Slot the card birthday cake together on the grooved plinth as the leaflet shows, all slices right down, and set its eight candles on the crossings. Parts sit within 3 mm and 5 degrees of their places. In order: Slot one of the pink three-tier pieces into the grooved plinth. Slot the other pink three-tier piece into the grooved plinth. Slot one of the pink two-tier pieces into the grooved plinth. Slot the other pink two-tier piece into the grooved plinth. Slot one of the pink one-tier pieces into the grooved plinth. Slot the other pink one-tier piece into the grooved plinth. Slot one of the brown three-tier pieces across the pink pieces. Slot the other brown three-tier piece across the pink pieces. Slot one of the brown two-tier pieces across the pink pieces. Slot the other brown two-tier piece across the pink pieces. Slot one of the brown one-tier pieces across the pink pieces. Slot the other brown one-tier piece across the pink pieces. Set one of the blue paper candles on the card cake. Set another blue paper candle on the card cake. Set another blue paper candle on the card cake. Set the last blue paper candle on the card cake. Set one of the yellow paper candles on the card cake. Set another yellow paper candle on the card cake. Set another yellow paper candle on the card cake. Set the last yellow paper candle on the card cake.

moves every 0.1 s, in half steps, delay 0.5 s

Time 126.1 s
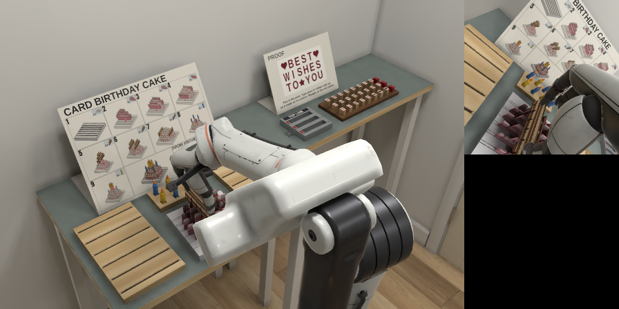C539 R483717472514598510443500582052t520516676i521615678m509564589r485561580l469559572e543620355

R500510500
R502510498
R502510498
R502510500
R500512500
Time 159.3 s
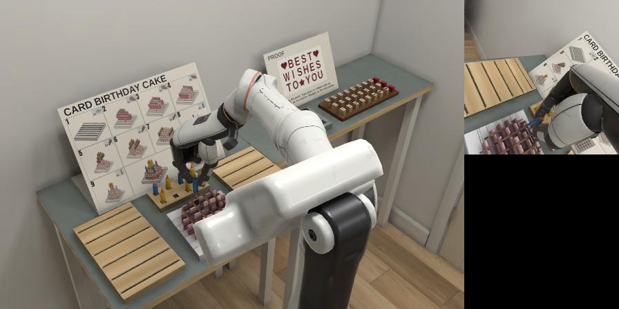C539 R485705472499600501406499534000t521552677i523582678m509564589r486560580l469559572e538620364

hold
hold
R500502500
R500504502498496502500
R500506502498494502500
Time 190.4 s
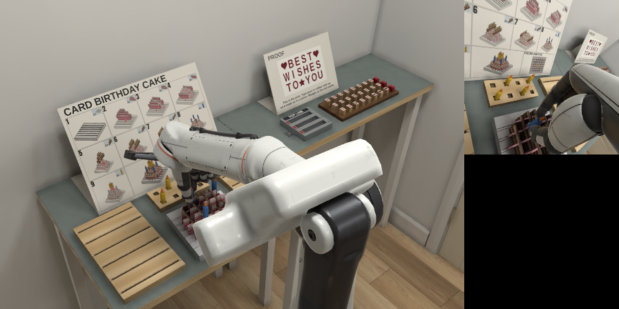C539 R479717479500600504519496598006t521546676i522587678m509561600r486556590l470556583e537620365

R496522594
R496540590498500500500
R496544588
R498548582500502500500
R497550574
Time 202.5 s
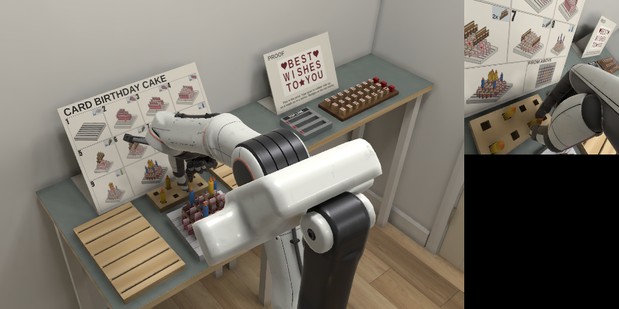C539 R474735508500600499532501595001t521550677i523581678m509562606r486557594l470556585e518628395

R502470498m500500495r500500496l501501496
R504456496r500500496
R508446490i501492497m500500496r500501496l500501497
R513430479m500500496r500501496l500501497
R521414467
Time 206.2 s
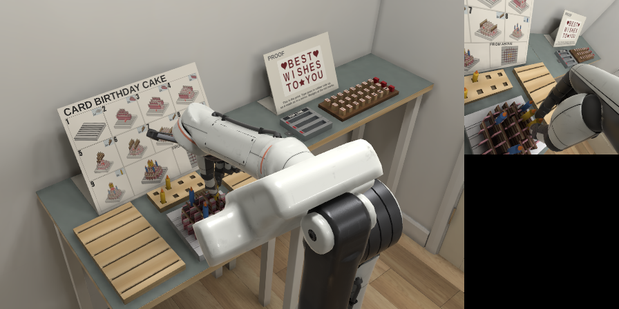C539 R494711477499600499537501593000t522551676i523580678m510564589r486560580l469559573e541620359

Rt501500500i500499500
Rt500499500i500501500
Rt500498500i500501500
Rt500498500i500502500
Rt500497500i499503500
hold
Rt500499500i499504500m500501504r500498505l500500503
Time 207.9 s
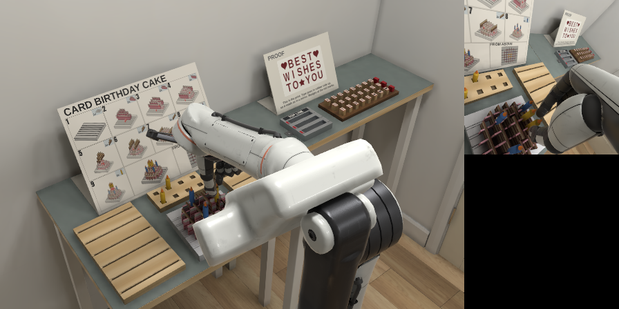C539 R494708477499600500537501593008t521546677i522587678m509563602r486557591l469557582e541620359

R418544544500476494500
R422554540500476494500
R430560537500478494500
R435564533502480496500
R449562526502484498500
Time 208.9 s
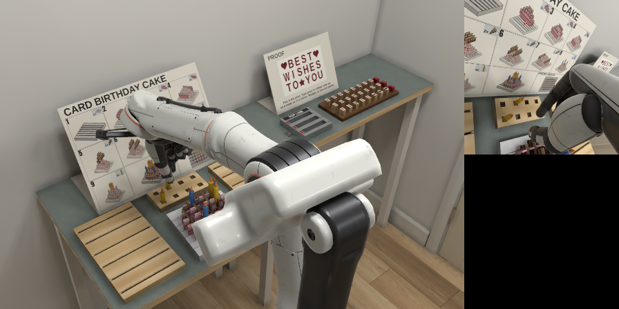C539 R462717494513599498504501600007t521546677i522587678m509561605r486557594l470556584e520624386

R502502500
hold
Rm499500500
R502504500
R502516500
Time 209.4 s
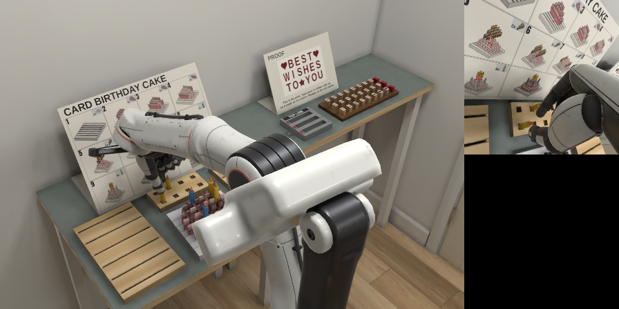C539 R457726496514599499500501600007t521546677i522587678m509561605r486557594l470556584e516626389

R502526500i501500500
R500530500
R500526498
R502520498
R502512498
hold
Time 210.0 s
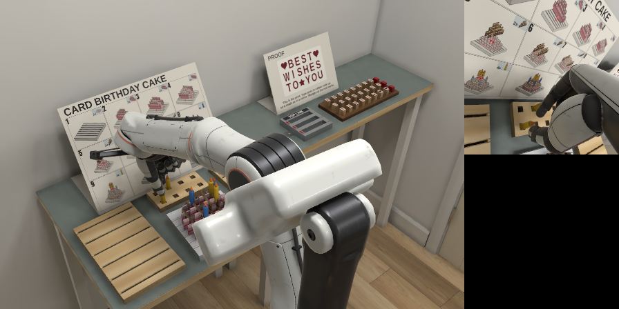C539 R457729496514599499500501600007t521546677i522587678m508561605r486557594l470556584e516627390

hold
hold
Rt500505500i500496500
hold
Rt500505500i501495500
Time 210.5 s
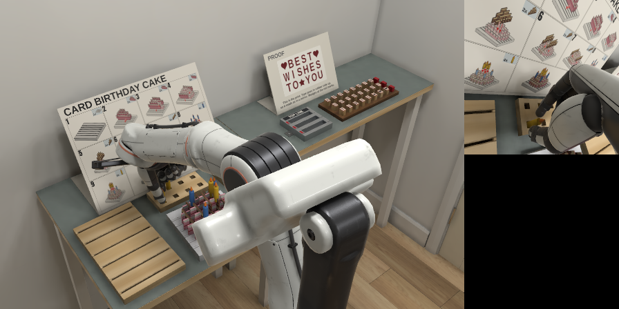C539 R457735496514599499500501600007t521546677i523587678m508562606r486557594l470556584e514627391

Rt500504500i501495500
Rt500502500i500498500
Rt500503499i499497499m500500499r500500499
Rt501507497i500494497m500500496r500500496l500501497
Rt501509497i501492497m501500495l501500496
R502492500i501492497m501500495r500500496l501501496
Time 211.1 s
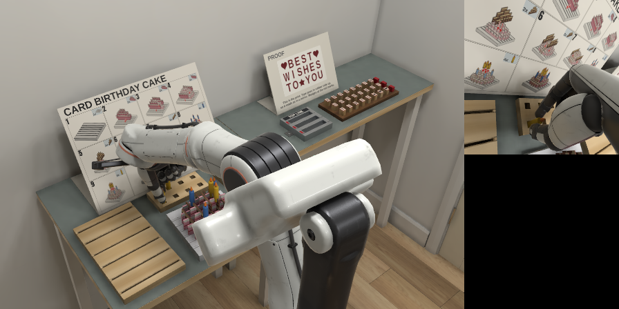C539 R457735496514599499500501600000t522551677i524583678m508561605r486557594l470556584e514627391

R502480500m501500495r500500496l501501496
R504464498m500500496r500500496
R506452496m500500496r500501496l500501497
R514438491m500500496r500501496l500501497
R525422483
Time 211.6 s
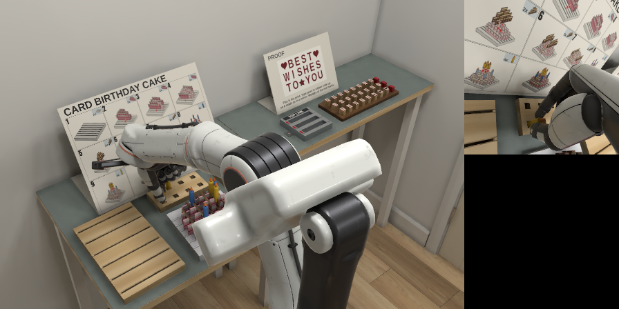C539 R457735496514599499500501600000t522552676i524581678m508562601r486557590l470556581e515627391

R541412474500502500500m500500496r499501496l500501497
R551412468m500500496l500501497
R558420463498504498500
R564428459m500501497r500502498l500501499
R572442455498504498500
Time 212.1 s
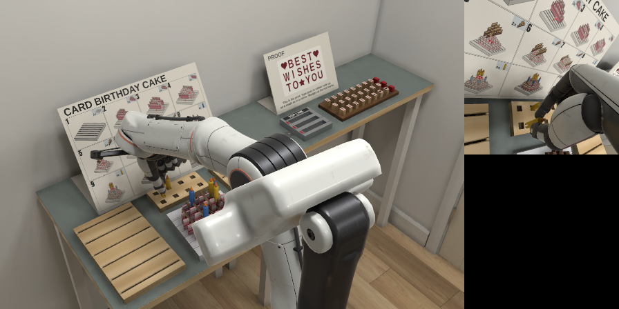C539 R459723495514599500500500600000t521552676i523581678m509562595r486557584l470558576e520624385

R578462450
R568492457498502498500m500501500r499502499
R545526472498502498500
R523544485
R510538496
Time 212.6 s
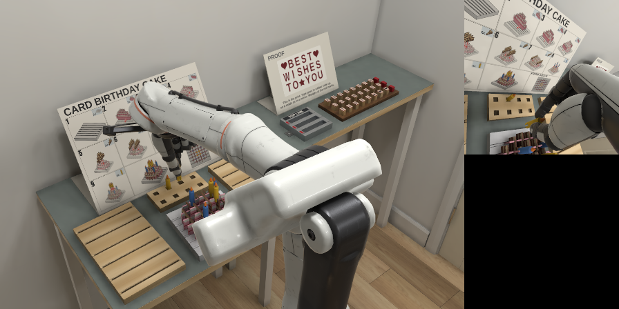C539 R474701486513599500502500600000t521552676i523581678m509563590r486559580l469560573e533620370

R504522498
R500510500
hold
hold
hold
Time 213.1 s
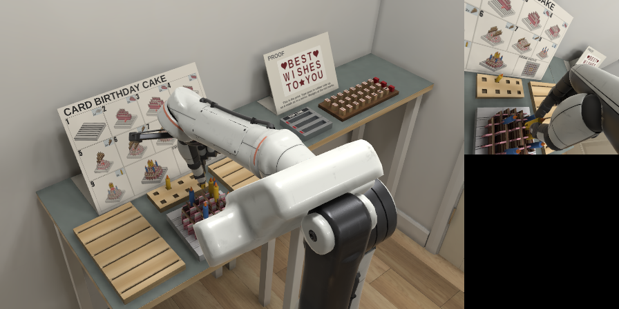C539 R486704478514599499504500600000t521552676i523581678m509564589r485561579l469560572e539620362

R500500498502502500500
R500502498504506500500
R500504498504506502500
R500508500
R500510500
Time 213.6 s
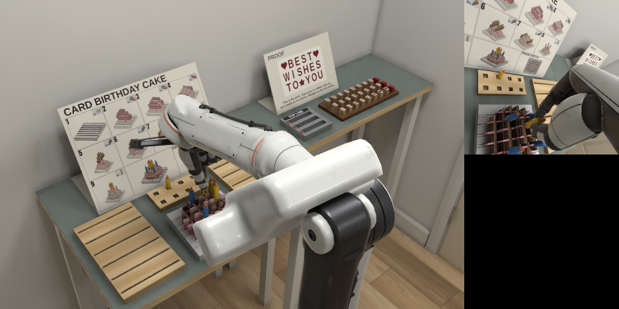C539 R486706478514599499504501600000t521552676i523581678m509564589r485561579l469560572e539620362

R500510500
R502508500
R502508500
R502510498
R500510498
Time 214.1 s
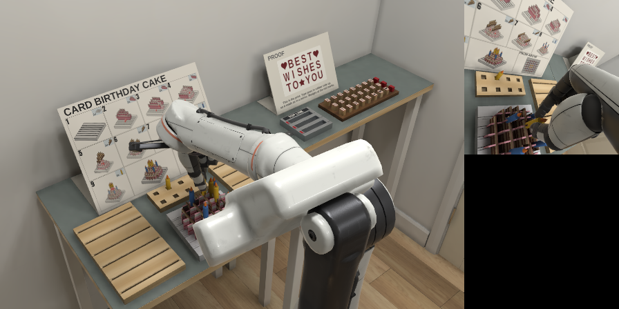C539 R486708478513599501507498600000t521552676i523581678m509564589r485561579l469560572e539620362

R500508500
hold
hold
R502500498
hold
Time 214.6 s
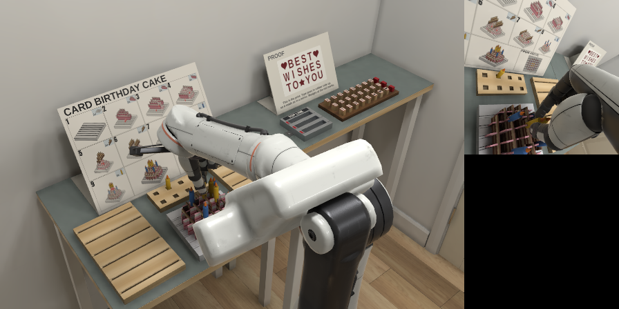C539 R486711478513599501507498600000t521552676i523581678m509564589r485561579l469560572e539620363

hold
hold
Rt500504499i500496499
Rt501500500i500499500
Rt500499500i500501500
Rt500498500i500501500
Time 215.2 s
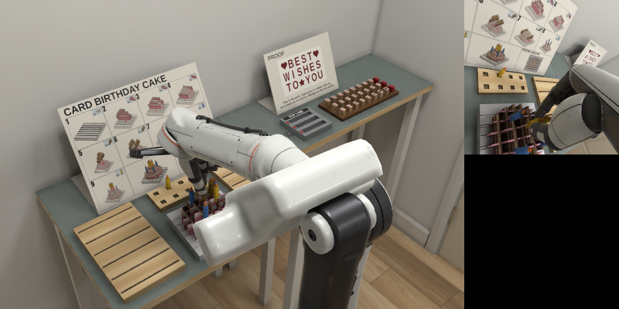C539 R486712478513599501507498600000t521552676i523581678m509564589r485561579l469560572e538620363

Rt500498500i500502500
Rt500497500i500503500
Rt500498500
Rt500498500i499502500m500497505r500498506l501497504
Rt500498500m500499505r500498505l500498504
Ri499501500m500499510r500497510l500498506
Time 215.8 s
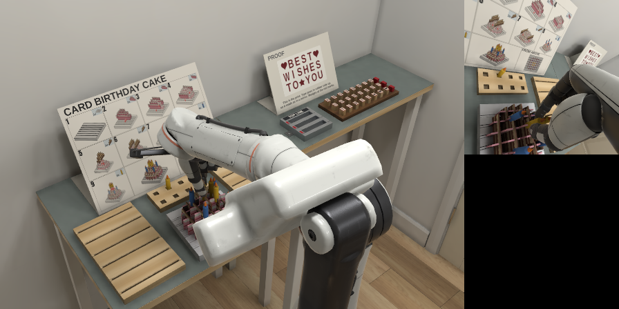C539 R486712478513599501507498600002t521550676i523583678m509564589r485561579l469560572e538620363

R500490500m500500507
R500474500m500500504r500500505l502497505
R498452502502498498500m499500503r500500503l502498504
R496434506502492498500m499500503r500500503l501499504
R489438513500482498500
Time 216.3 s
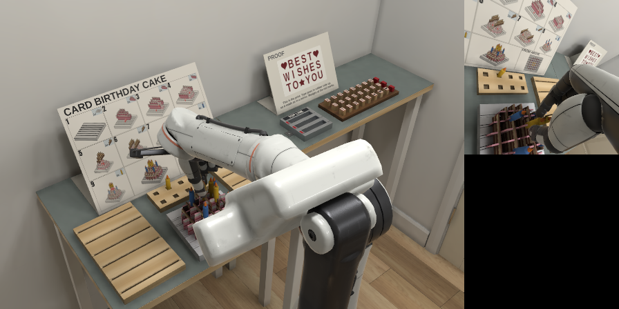C539 R486712478513599501507498600006t521546676i523586678m509562594r486559584l469558576e538620363

R483468521500470498500m500500503r500500502l500500502
R479494527500464498500m500500503
R477506529502464498500
R477512527502464498500
R477516527504462498500
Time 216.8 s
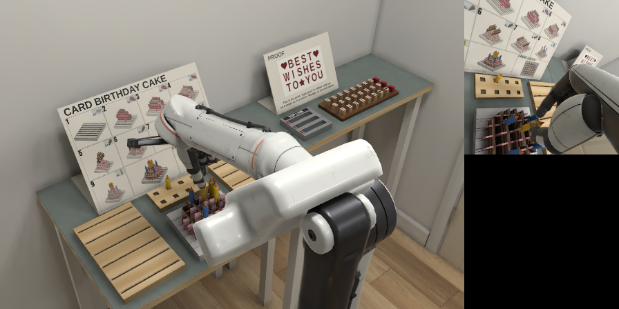C539 R485700479514599502502497600007t521546676i522587678m509562602r486557593l470555583e540620361

R479520529504462498500
R479522527502464500500
R479522527502464500500
R477524527502462500500
R479526527502462500500
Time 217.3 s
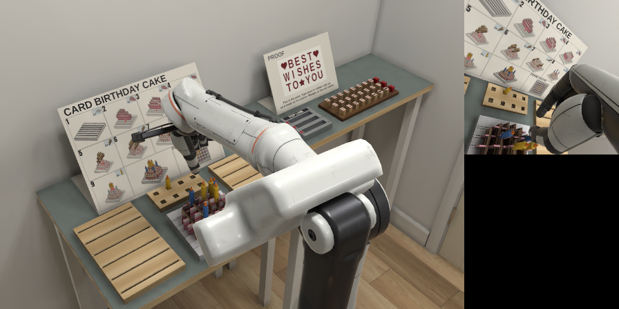C539 R479700486516598507470498595007t521546676i522587678m509562605r486557594l470555584e537620365

R479528527502464500500
R479528529504464500500
R479532527502462500500
R479532527502464500500
R477534527502464500500
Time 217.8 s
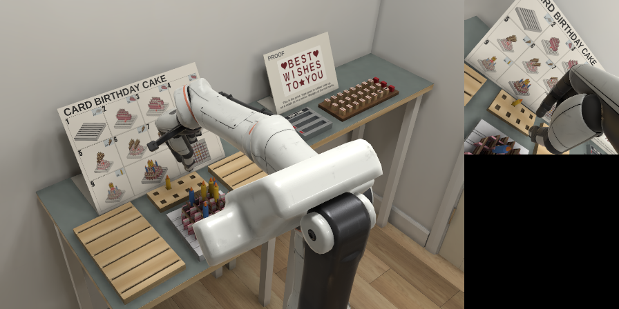C539 R472706494516598514438499579007t521546676i522587678m509562605r486557594l470555584e533620373

R479536527502464500500
R481538527502464500500
R483536523502468500500
R485534521500472500500
R489528515500480500500
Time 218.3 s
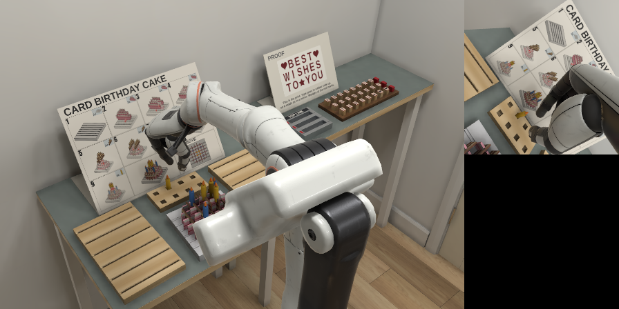C539 R466714502512597520415499553007t521546676i522587678m509562605r486557594l470555584e528623386

R494524508500488500500
R498514504502494500500
R500506500
R500500498
hold
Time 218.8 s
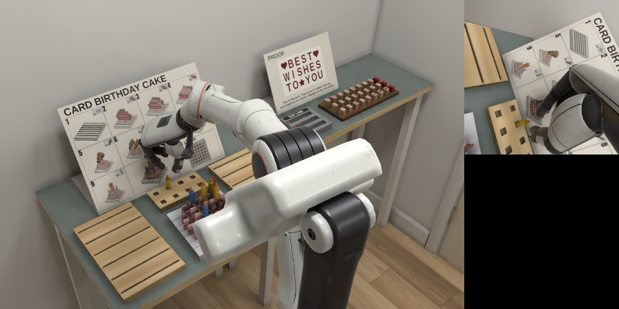C539 R460723509507597524403501525007t521546676i522587678m509562605r486557594l470555584e524628399

hold
R502510500
R502522500500498500500
R502530498
R500528498
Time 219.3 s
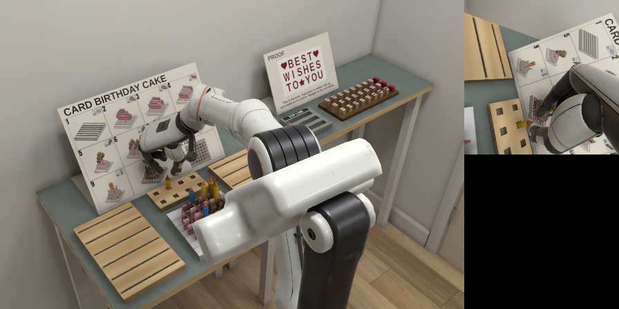C539 R460726510507597525402501521007t521546676i522587678m509562605r486557594l470555584e524629400

R502524498
R502518498500500502500
R502508498
hold
hold
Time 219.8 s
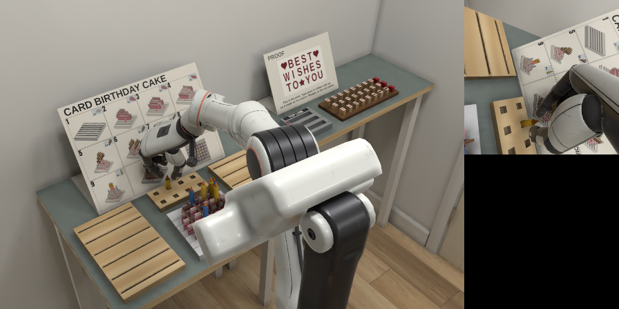C539 R460732510506597525402501521007t521546676i522587678m509562605r486557594l470555584e523630402

Rt500502500i501498500
Rt500505500i501495500
hold
Rt500504500i500495500
Rt500504500i500495500
Rt500502499i499498499r500500499
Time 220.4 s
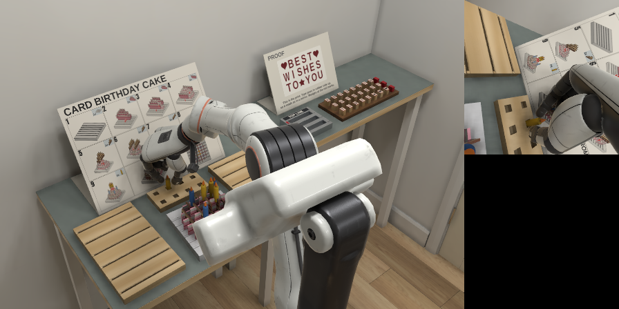C539 R460735510506597525402500521006t521546676i523586678m509562605r486557594l470555584e523630403

Rt501505498i501495498m500500497r500500497l501501498
Rt501508497i501492497m500500495r500500496l501501496
R500496498r500500496
R500486498m500500495r500500496l501501496
R502472498m500500496r500500496l501501496
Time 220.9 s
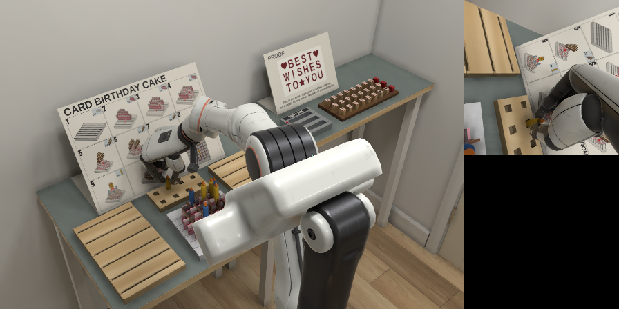C539 R460735510506597525402500521000t521551677i523582679m509562605r486557594l470555584e523630403

R504460496m500500496r500501496
R508450490m500500496r500501496l500501497
R519438477m500500496r500501496l500501497
R530424465m500500496r500501496l500501497
R538420454498502500500m500500496r500501496l500501497
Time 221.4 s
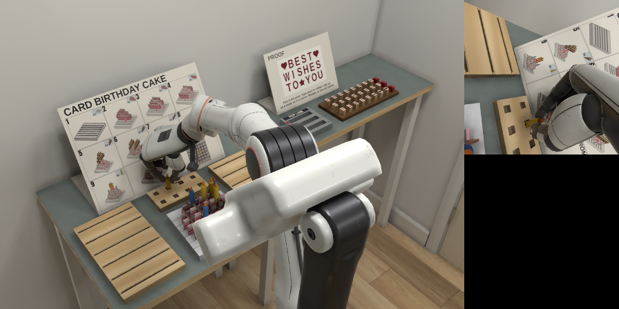C539 R460732509506597525402500521000t521551676i523581678m509562598r486557588l470557579e523630402

R540422450m500501496
R544426446498502498500m500501497r499502498l500501498
R547428442
R549432440498502498500
R551436436496502498500
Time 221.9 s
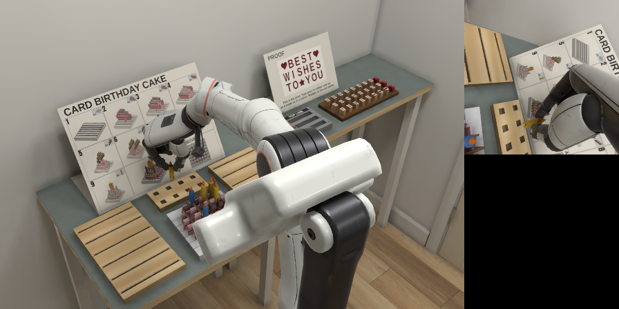C539 R465715503505597525402500521000t521551676i523581678m509563592r486559582l469558574e529624390

R555448431496502498500
R557464431496502498500
R549502438496502498500
R540540450496502498500
R523560473
